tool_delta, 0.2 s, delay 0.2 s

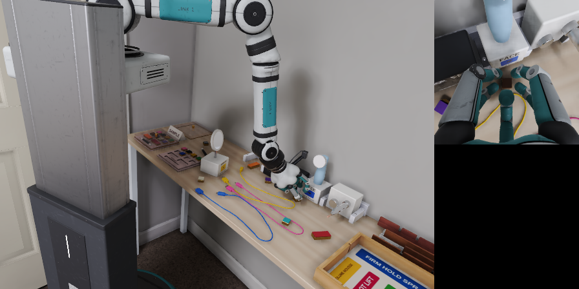R 351 584 924, 63 75 22, -38 54 -75, 32, tips 0 -26 147, 25 -9 147, 15 19 146, 12 -17 93, -23 -7 146. Base. Camera 625, 4 42 91, 100 -9 0

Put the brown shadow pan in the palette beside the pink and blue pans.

R494509516500500500501t500500500i500500500m500500500r500500501l500500500 B500500500
